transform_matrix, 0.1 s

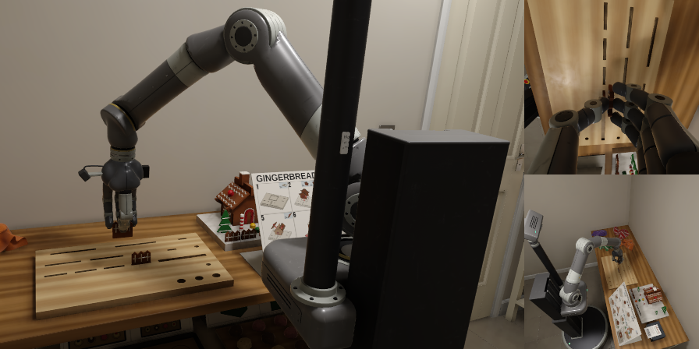R 507 425 143, 10 1 -99, 99 9 10, 3, tips 0 -16 176, 30 10 178, 0 11 178, -30 9 178. Base. Camera -630 497 594, 90 -36 -26, -35 -93 7
matrix: -0.093 0.990 0.103 0.507 0.996 0.092 0.008 0.425 -0.001 0.104 -0.995 0.143; gripper: 0.003; thumb: 0.000 -0.016 0.176; index: 0.030 0.010 0.178; middle: 0.000 0.011 0.178; ring: -0.030 0.009 0.178
base: 0.000 0.000 0.000

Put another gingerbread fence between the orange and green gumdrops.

matrix: -0.101 0.989 0.103 0.529 0.995 0.101 0.009 0.379 -0.001 0.103 -0.995 0.160; gripper: 0.000; thumb: 0.000 -0.010 0.174; index: 0.030 0.008 0.177; middle: 0.000 0.007 0.177; ring: -0.030 0.007 0.177
